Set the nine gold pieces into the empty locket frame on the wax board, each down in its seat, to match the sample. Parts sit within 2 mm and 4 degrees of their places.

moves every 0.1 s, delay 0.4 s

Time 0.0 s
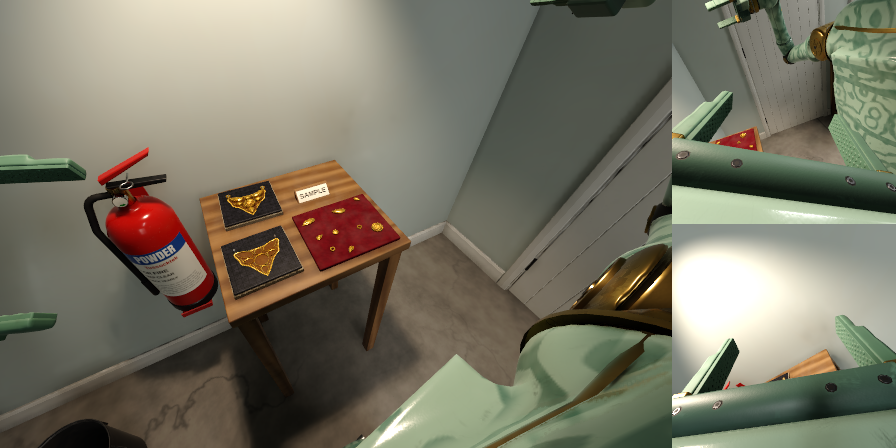C546 R554503361454515587584540537110e614558306 L448537283598507518514541410110e397586224

hold
R495505500498500498500 L496500496500499500500
R488513502496499496500 L490500490500496500500
R478524503493498493500 L481499481500493500500
R470536504489497490500 L473499473500490500500
R466545505487496487500 L468500468500489500500
R466550505486495486500 L466500466500488500500e494506457
R469552504485496487500 L466499467500488500500e497505458
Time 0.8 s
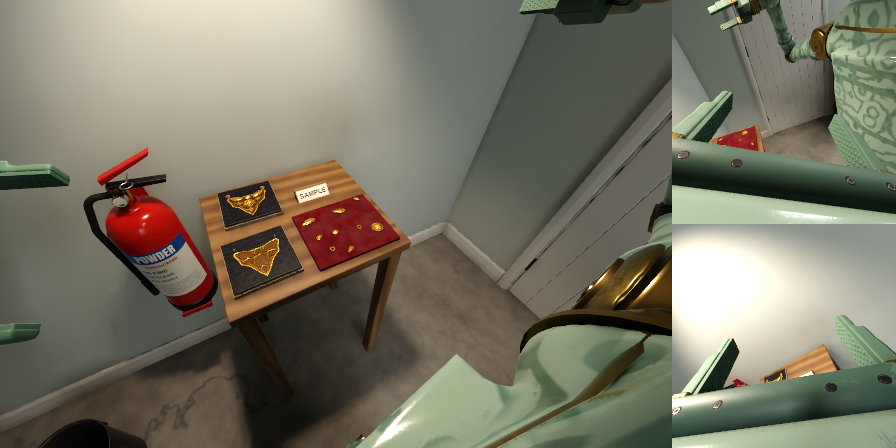C546 R550507361454520586585538537110e614557306 L445537280597507522518541410110e397587221

R472551503486496487500 L468499468500489500500e499503460
R473552503486496487500 L468500467500489500500e501502460
R475553502486496487500 L468500467500489500500e503501462
R476554502486496487500 L472499473500490500500
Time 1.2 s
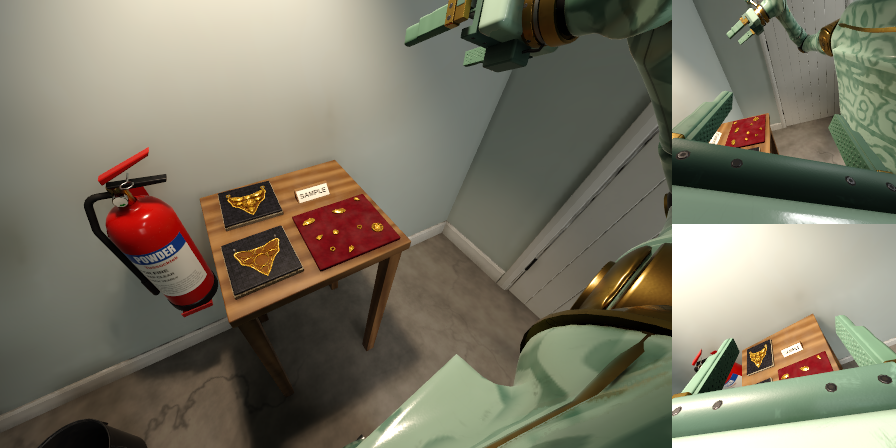C546 R536526364455545577589529535110e615550308 L431537267592507539533541415110e393589204

R477554502486496486500 L480499480500493500500
R478553502486496487500 L489500489500497500500
R479554501485495487500e465466524 L495500495500499500500
R481553501486495487500e462476525
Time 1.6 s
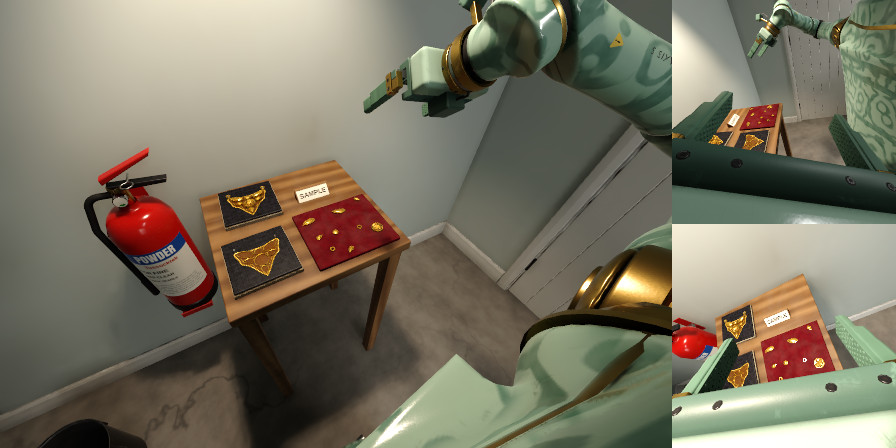C546 R525549365462567564592518535110e612537312 L418537254584507554547541422110e394591187

R482552501486496488500e456482526
R484543500489497490500e460488522
R488530500492497493500e469496516
R494517499495498496500
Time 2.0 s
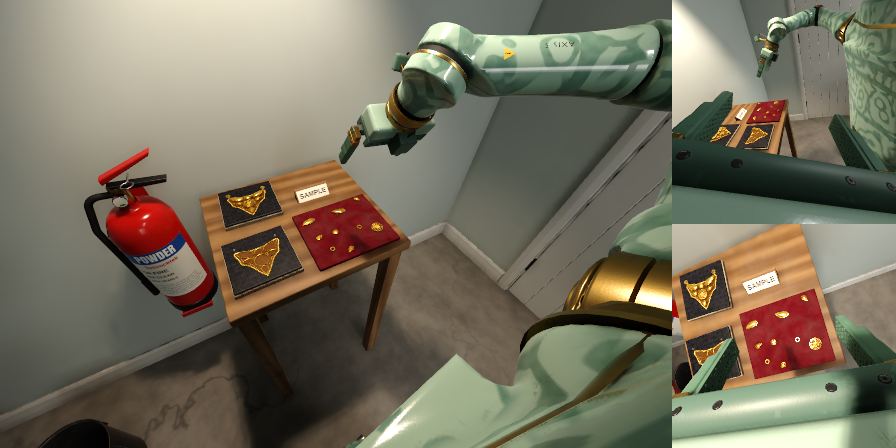C546 R516572366474585546592507538110e601520320 L413537249581507558551541424110e395590181

R498507500
hold
hold
R500499499
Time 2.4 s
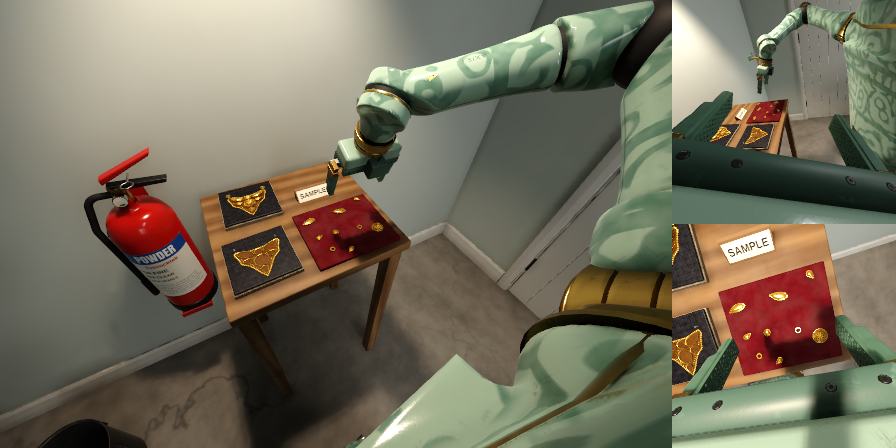C546 R510589366485594532591500541110e585515329 L413537249581507558551541424110e395590181

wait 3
R501499499
hold
R500499500
R500499500
hold
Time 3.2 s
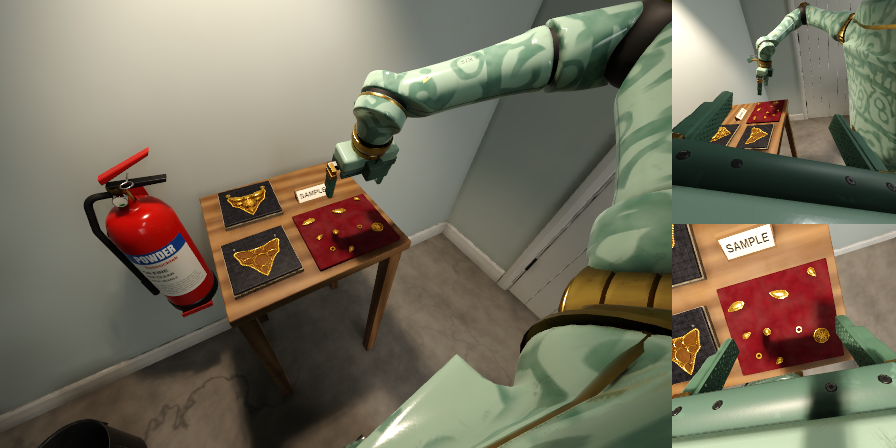C546 R509590366486594531591500542110e583515330 L413537249581507558551541424110e395590181

R502499500
R506497503501501499500
R512495506502502499500
R518493509503503499500
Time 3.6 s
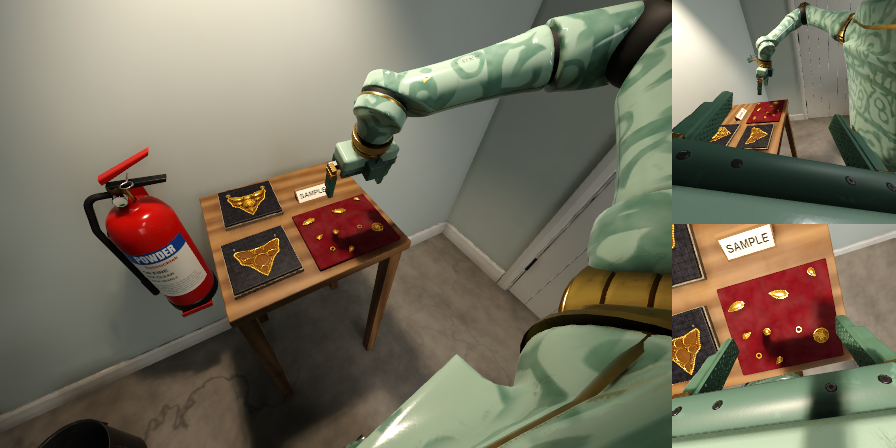C546 R509589366486594531591500542110e583515330 L413537249581507558551541424110e395590181

R524492511503504498500e514496491
R529491512503506498500e515494489
R533491512503507498500e519497487
R537492512503507498500e522502486
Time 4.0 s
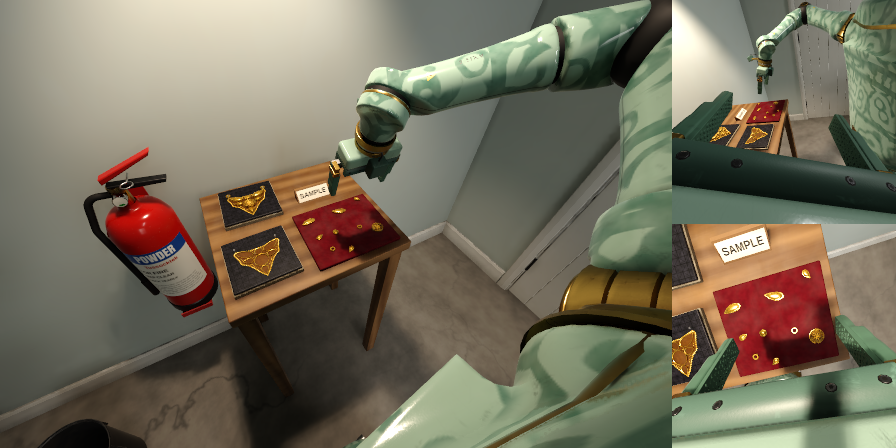C546 R512588368487594532592499540110e585515329 L413537249581507558551541424110e395590181

R540493510503508498500e522504485
R541496508502510499500e523506484
R541500505501511499500e523509484
R537504503501510500500e521513485
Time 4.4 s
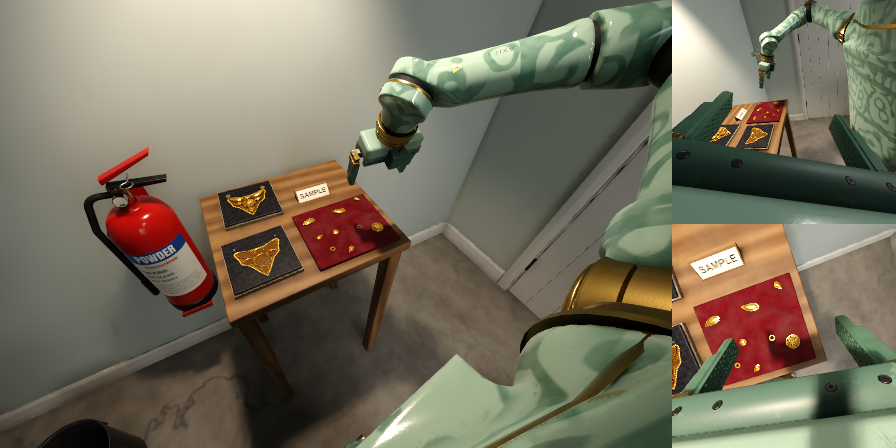C546 R524585373491592537594495533110e592514325 L413537249581507558551541424110e395590181

R534509500500510501500e519516486
R528513496498509501500e517521488
R520516494497508502500e514524491
R512519492497506502500e510525494
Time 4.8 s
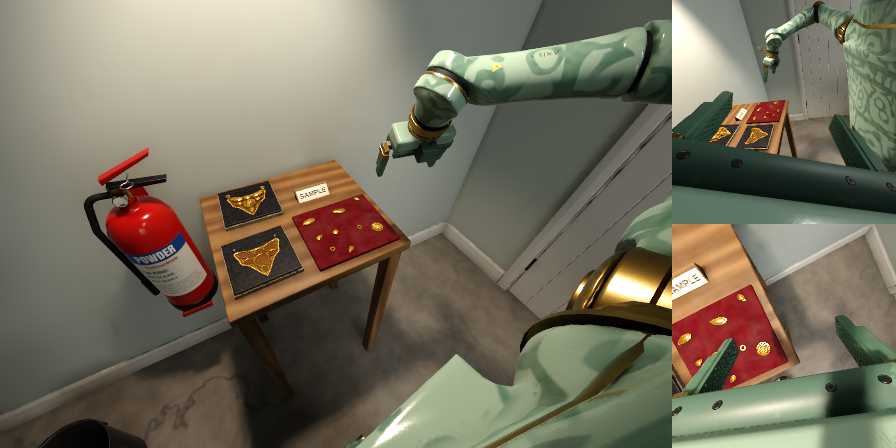C546 R541584376497591540598494520110e603517318 L413537249581507558551541424110e395590181

R504520491497504502500e506528497
R495520490496502503500e503530500 Le500502501
R487519491496500503500
R481517492497499502500
